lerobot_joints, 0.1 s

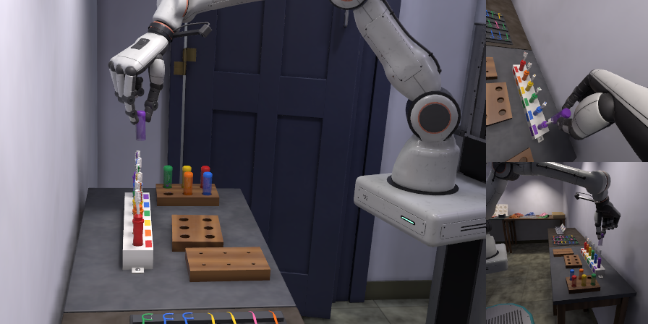R joints 37 33 72 17 71 -94, 681 -306 246, -1 1 -100, 92 39 0, 6, tips 22 46 176, 23 85 178, 10 63 89, -14 60 80, -31 60 72. Torso joints 488. Base. Camera 1148 1167 588, -43 -86 -28, -90 44 6
{"j1.pos": 36.8, "j2.pos": 32.9, "j3.pos": 71.6, "j4.pos": 16.9, "j5.pos": 71.4, "j6.pos": -93.7, "grip.pos": 5, "thumb_x.pos": 21.7, "thumb_y.pos": 46.3, "thumb_z.pos": 176.2, "index_x.pos": 23.1, "index_y.pos": 84.7, "index_z.pos": 178.1, "middle_x.pos": 9.6, "middle_y.pos": 63.3, "middle_z.pos": 89.4, "ring_x.pos": -14.2, "ring_y.pos": 60.2, "ring_z.pos": 80.0, "little_x.pos": -31.0, "little_y.pos": 59.6, "little_z.pos": 72.3, "t1.pos": 487.5, "forward.pos": 0.0, "left.pos": 0.0, "turn_left.pos": 0.0}

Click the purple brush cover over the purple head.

{"j1.pos": 36.5, "j2.pos": 33.0, "j3.pos": 71.2, "j4.pos": 17.3, "j5.pos": 71.3, "j6.pos": -93.4, "grip.pos": 0, "thumb_x.pos": 23.2, "thumb_y.pos": 61.1, "thumb_z.pos": 171.8, "index_x.pos": 25.1, "index_y.pos": 70.5, "index_z.pos": 173.4, "middle_x.pos": 9.6, "middle_y.pos": 63.8, "middle_z.pos": 88.8, "ring_x.pos": -14.7, "ring_y.pos": 60.2, "ring_z.pos": 80.3, "little_x.pos": -30.7, "little_y.pos": 59.9, "little_z.pos": 71.8, "t1.pos": 487.5, "forward.pos": -0.2, "left.pos": -0.2, "turn_left.pos": 0.0}
